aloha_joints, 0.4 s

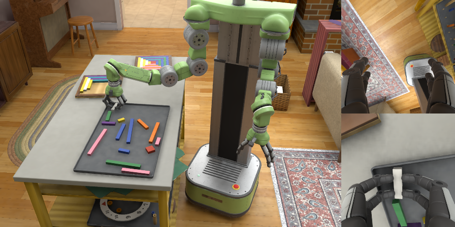R joints 51 -3 65 52 122 142 -27, 369 -564 811, 2 -7 -100, -17 98 -7, 14, tips 18 -16 130, 18 14 130, -18 15 130, -18 -15 130. L joints 8 -25 93 43 58 -145 128, 473 256 833, 0 1 -100, -19 -98 -1, 126, tips 18 74 147, 18 -74 147, -18 -74 147, -18 74 147. Torso joints 601. Base. Camera 1644 415 1848, -74 -36 -57, -43 90 -2
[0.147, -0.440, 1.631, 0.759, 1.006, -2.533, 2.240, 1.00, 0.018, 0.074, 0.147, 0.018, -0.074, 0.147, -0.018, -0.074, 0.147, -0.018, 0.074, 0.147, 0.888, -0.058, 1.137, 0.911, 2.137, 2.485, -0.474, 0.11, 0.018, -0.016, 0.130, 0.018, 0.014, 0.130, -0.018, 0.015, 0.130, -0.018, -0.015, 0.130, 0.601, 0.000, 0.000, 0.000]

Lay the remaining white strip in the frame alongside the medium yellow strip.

[0.147, -0.441, 1.631, 0.759, 1.006, -2.534, 2.240, 1.00, 0.018, 0.074, 0.147, 0.018, -0.074, 0.147, -0.018, -0.074, 0.147, -0.018, 0.074, 0.147, 0.898, -0.053, 1.228, 0.853, 2.074, 2.565, -0.548, 0.00, 0.018, -0.012, 0.129, 0.018, 0.009, 0.128, -0.018, 0.009, 0.127, -0.018, -0.009, 0.127, 0.601, 0.000, 0.000, 0.000]
